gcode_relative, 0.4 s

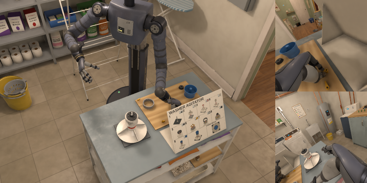R 503 -34 290, -12 88 -47, 99 13 0, 96, tips 15 -12 123, 21 106 124, 4 106 125, -13 107 122, -28 104 102. L 377 528 35, 24 25 -94, 73 -68 0, 0, tips 15 -39 125, 16 -54 126, 6 -44 69, -10 -40 61, -21 -39 55. Base. Camera 1506 731 1455, -62 -28 -73, -43 90 2

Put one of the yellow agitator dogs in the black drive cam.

T2 G91 G1 X50.3 Y-37.3 Z49.9 A0.1 B-0.2 C-19.3 S0.0
T2 M100 (thumb) 0.4 1.7 0.6
T2 M100 (index) 0.0 -2.3 0.6
T2 M100 (middle) 0.0 0.0 -0.9
T2 M100 (ring) 0.1 -1.2 -0.2
T2 M100 (little) -0.1 -0.5 -0.9
